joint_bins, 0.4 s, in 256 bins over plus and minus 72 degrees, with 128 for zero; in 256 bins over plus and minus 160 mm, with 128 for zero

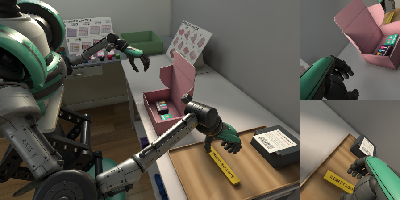R joints 37 49 -32 93 44 -63 22, 581 -304 866, 0 1 -100, 100 6 0, 48, tips 15 15 124, 21 78 125, 4 78 125, -13 79 122, -28 81 109. L joints -3 33 13 125 59 -67 -22, 452 249 920, 24 -16 -96, -79 54 -28, 34, tips 15 -22 124, 21 -71 125, 4 -72 125, -12 -72 122, -28 -74 110. Torso joints 270. Base. Camera 274 -613 1346, 20 78 -59, 96 -27 -3

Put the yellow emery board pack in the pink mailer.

131 126 128 121 130 130 122 127 128 128 128 128 128 128 128 128 128 128 128 128 128 128 128 128 128 128 128 128 128 128 91 128 128 128 128 128 128 128 128 128 128 128 128 128 128 128 128 128 128 128
